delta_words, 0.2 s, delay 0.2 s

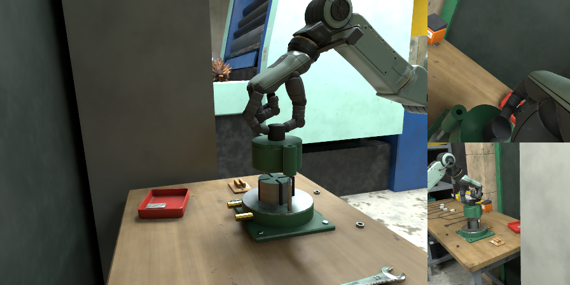R 118 113 575, 0 100 0, -98 0 -20, 15, tips 23 32 129, 23 79 131, 8 54 75, -13 51 67. Camera 1110, -1 21 98, 100 5 0

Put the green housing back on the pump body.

R right 1 down 19 away 1 tipaway 0 close 15t501514494i503484493m500500500r500500500
